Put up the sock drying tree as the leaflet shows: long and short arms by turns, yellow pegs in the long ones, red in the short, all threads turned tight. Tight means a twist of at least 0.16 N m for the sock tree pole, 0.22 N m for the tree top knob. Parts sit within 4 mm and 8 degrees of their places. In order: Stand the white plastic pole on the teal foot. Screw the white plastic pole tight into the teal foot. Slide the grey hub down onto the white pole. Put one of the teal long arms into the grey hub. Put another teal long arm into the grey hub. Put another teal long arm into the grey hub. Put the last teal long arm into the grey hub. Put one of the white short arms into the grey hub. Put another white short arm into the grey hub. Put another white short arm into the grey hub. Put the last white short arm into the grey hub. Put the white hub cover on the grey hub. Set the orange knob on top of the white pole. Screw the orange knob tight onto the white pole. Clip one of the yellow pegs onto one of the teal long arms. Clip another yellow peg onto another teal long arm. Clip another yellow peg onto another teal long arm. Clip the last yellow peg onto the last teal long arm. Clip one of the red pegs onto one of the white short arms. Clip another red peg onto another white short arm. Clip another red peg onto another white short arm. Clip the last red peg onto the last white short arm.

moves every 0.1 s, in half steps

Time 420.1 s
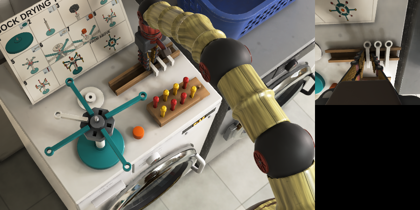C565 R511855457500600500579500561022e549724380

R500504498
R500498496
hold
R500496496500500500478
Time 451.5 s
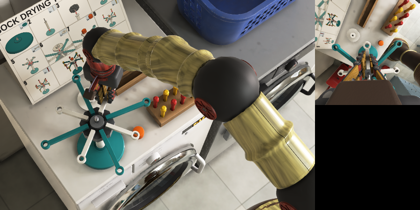C565 R479809401500600500594500466011e539677341

R502506498
R502506498
R502506498
hold
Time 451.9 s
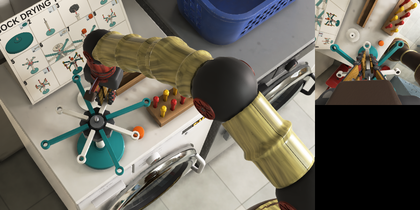C565 R479811401500600500594500466011e539678342

hold
hold
R502496498500500500511
hold
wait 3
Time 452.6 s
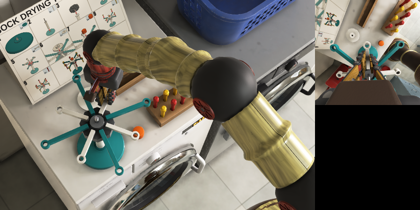C565 R479811401500600500594500466011e539678342

hold
hold
hold
hold
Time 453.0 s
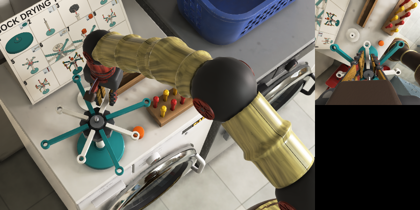C565 R479811401500600500594500466022e539678342

hold
R504494500
R504476500
R504454502500496502500
R507438517500480504500
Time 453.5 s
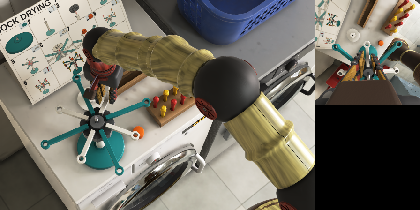C565 R479807401500600500594500467022e540675341

R512438533498460504526
R518458555496434506500
R521484572495416508500
R525506578497406512500
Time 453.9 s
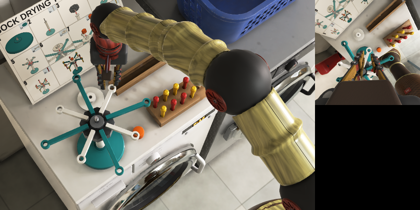C565 R482799411496600497599504509022e544675345

R521514578499402514500
R513518569501400514500
R500518558503402516500
R485518545505402518500
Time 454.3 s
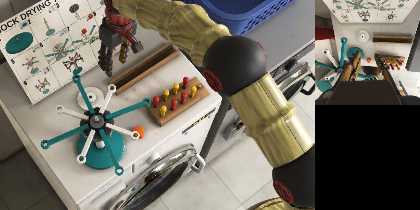C565 R484802425491599492575512565047e545684356

R473518536507402519500
R458520525509402519500
R445520518511404521500
R437528512512404523500
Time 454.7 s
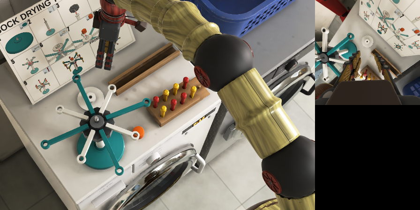C565 R476807433485598487504514599048e541695363

R435542505512406523500
R440566504511416521500
R452592503511434519500
R472612500507460513500
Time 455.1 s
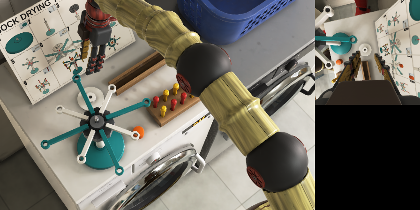C565 R463821435480596483446504584048e535712368

R488618497506482506500
R501618490502494504500
R505606482
R510578469
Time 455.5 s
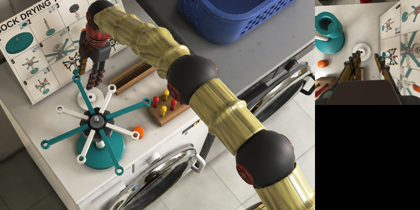C565 R462846434479596482438501578048e532729371

R509546457
R509520459
R508508469
R505500484
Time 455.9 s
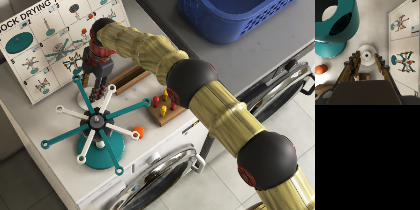C565 R463853427478596483439500579048e532727369

hold
hold
R502514498
R504528498
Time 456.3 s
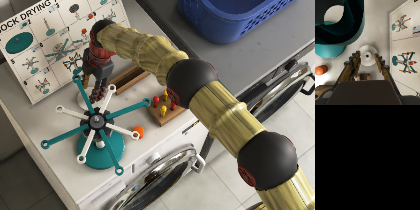C565 R463853426478596483439500579048e532728369

R504530496
R502518500502500500500
R502508498
hold
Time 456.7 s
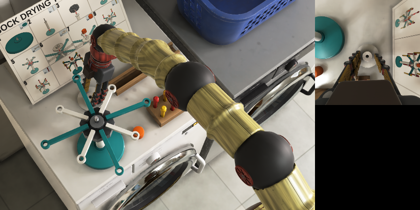C565 R464860427479596483438501579048e531732370

hold
R502496496500500500476
hold
R500496498
hold
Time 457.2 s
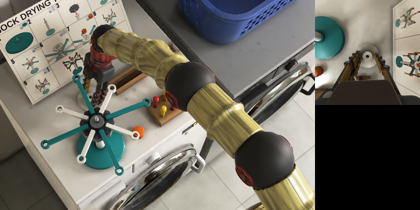C565 R464860426479596483438501579048e531732370

hold
hold
hold
hold
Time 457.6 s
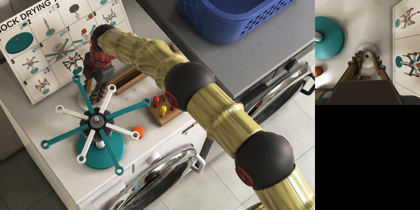C565 R464859426479596483438500579032e531732370

hold
hold
R502496498500500500490
hold
hold
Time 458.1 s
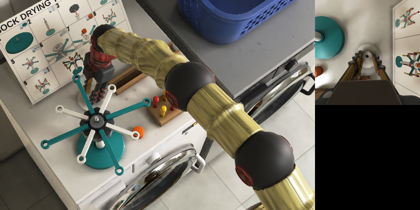C565 R464859427479596483438500579031e531732370

hold
hold
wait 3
R500496494
hold
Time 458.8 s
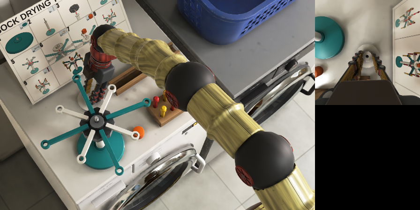C565 R464859426479596483439500579031e531732370

hold
hold
R500480504
R499466512
R494452534504500500500
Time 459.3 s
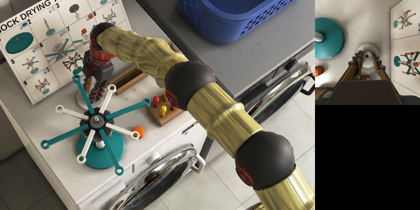C565 R463857428479596483439500579031e532730370

R493446546508502497500
R493416538521502493500
R497386518531502490500
R500362502537504487500
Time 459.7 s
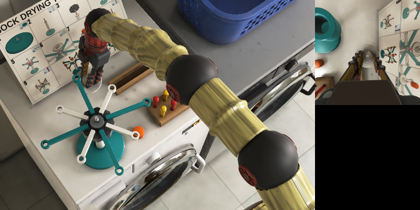C565 R462841436482598496439492579031e532718366

R508356495537510487500
R521362493533528488500
R535372490526548496500
R555396486514574505500
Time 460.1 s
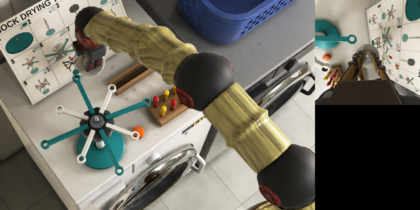C565 R466813435490597522455476586031e534692353

R568420479503592516500
R567444465494602522500
R550454451492604526500
R523458429492604526500
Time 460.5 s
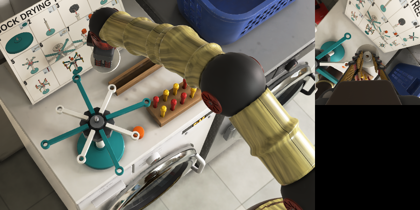C565 R478800428492596527524476594031e543677343

R498458412492602528500
R475460396492600526500
R462464389490596525500
R461480399492582522500
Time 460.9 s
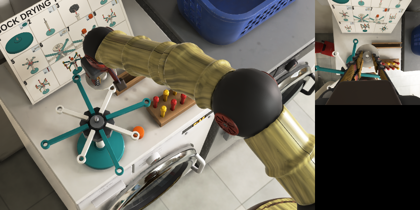C565 R475793409493596527583491555031e545669331

R470496420493566518500
R484514449495540512500
R494516477498518506500
R502512494
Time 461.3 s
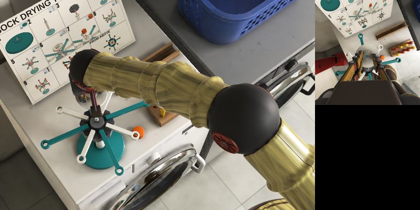C565 R470794397493596527597500525031e543668325

R504502500498502502500
hold
hold
hold
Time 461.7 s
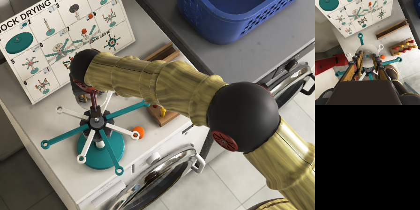C565 R470795397493596526597501524031e543668326

hold
hold
R504498502
hold
hold
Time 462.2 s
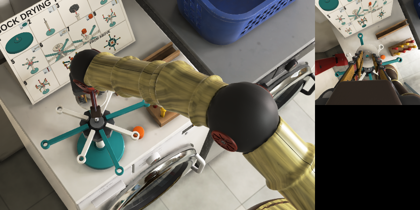C565 R470795397493596526597500525031e543669326

hold
R510498477
R515498453500500502500
R521498435
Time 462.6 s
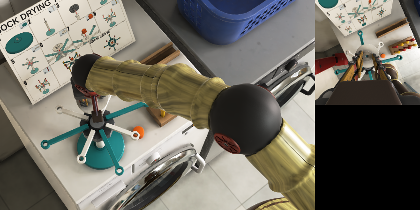C565 R471796393493596526597501525031e545667323

R519496433500500502500
R516504449500500502500
R508508472
R505506492
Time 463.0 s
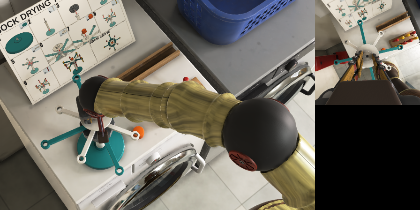C565 R474796382491596527597502525031e548664318

hold
hold
hold
hold
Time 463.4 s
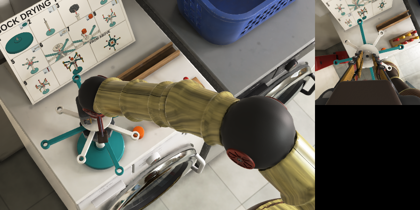C565 R474797382491596526597502525031e548664318

hold
hold
R502500500
R504502500
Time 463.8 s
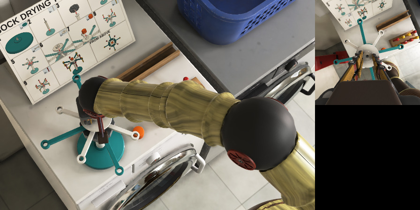C565 R474797382491596526597502525031e547664318

R504504500
R504504500
R504504500
R504504500
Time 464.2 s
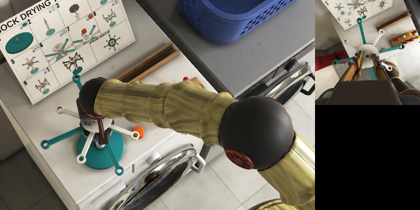C565 R474799382491596526597502525031e547665318

R504504500
R502502500
R502500500
hold
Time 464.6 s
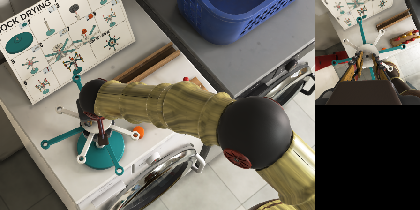C565 R474800382491596526597502525031e546666319

hold
hold
R504508500
R504522500
R504526500
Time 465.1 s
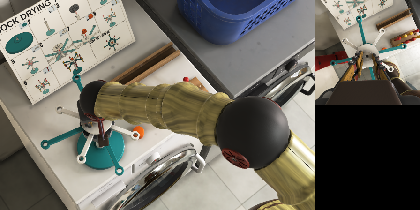C565 R474802382491596526597502525031e545667319

R502518500500500500515
R504508500
hold
hold
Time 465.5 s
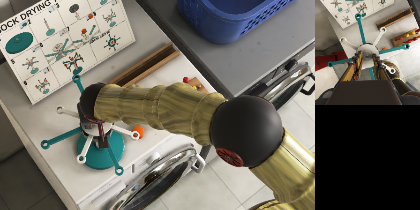C565 R474805382491596526597502525036e544668320

hold
hold
Re485490511
Re485490511
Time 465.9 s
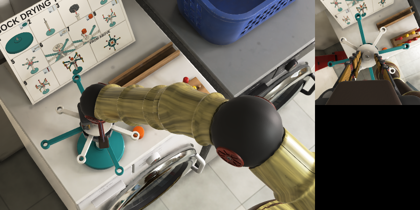C565 R474805382491596526597502525046e544668320

hold
hold
hold
R504476498500498500500
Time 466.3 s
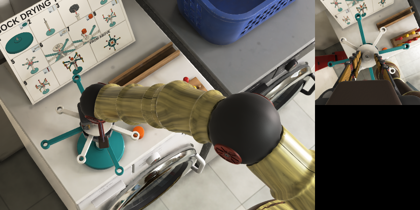C565 R474805382491596526597502525046e543667321

R512458499498494500506
R540452499492480499500
R576466499484462497500
R602486503480450497500
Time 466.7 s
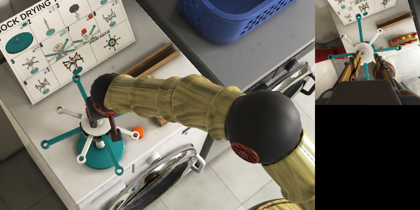C565 R481798382489597520592503538047e551661320

R614506508480446499500
R619524517484450497500
R619536524492456495500
R604558531498456498500
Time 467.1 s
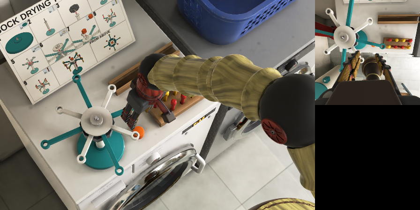C565 R505802385486599505573506568052e562659325

R584576534502454504500
R554584530503450512500
R528582524505448518500
R507580519509446521500
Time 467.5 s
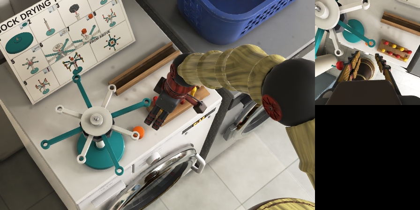C565 R517819392477597500544510589052e565668337

R495580514510446525500
R489580511510446527500
R485582511512446529500
R483580511514452527500
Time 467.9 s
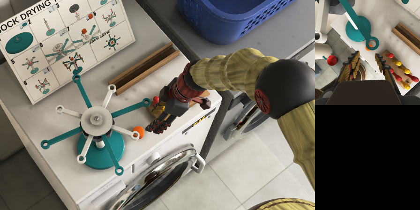C565 R515836395461592494505509599052e567686346

R481572509514460525500
R484554505511472519500
R488534499507484511500
R492516495
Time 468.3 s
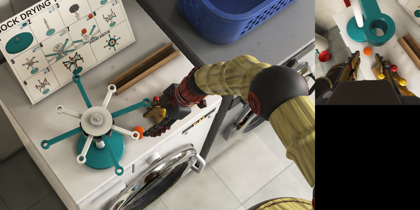C565 R512849397452587490483501599052e568701351

R496504496
R500498496502500502500
hold
R500498498500500500500
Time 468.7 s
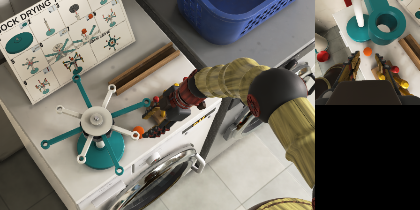C565 R511850397450586491482500598052e568702351

hold
hold
R490510495
R480524495
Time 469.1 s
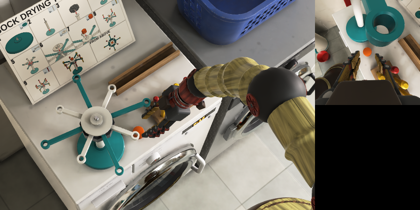C565 R510851397451587491482500598052e567703351

R474536492
R474536494
R482528493
R490516495
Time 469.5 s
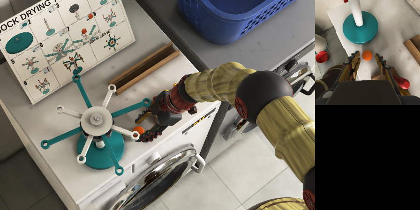C565 R505859396451587490482501598052e564710353

R496504498
hold
Re503514484
R500496496500500500476
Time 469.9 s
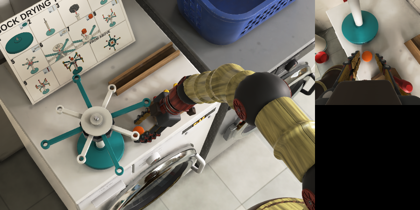C565 R505860396451587491482500598052e563711352

hold
R500496498
hold
hold
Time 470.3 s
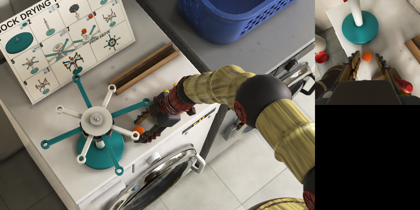C565 R505860396451587491482501598050e564711352

hold
hold
hold
hold
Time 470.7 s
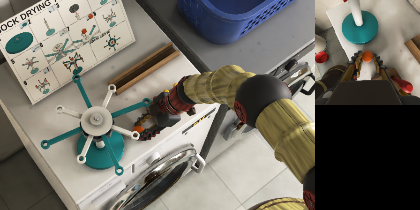C565 R505860396451587491482501598036e564711352

hold
R500496498502500500490
hold
hold
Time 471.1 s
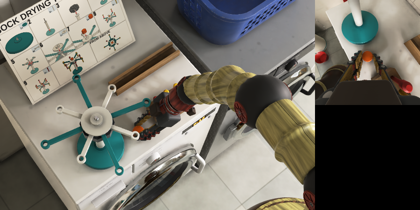C565 R505860396451587491482500598036e564711352

hold
hold
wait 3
R498496496
hold
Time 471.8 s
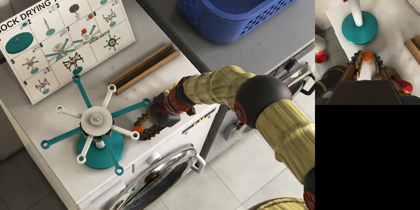C565 R505860396451587491482500598036e564711352

R500496496
hold
hold
R510476499e508492495
R522454502e517476485
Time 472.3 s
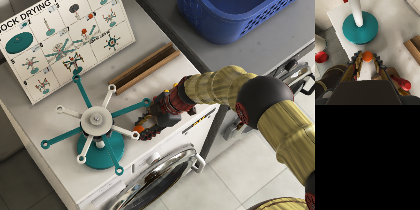C565 R506857396451587492482500598036e564710351

R536430505
R544420501498500500500
R542414497496502498500
R535410486494506496500
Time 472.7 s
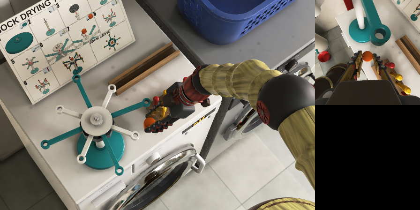C565 R513843397451587492483500599036e571698346

R528400468493512491500
R524388452491516489500
R510380443491516489500
R494380445495512490500
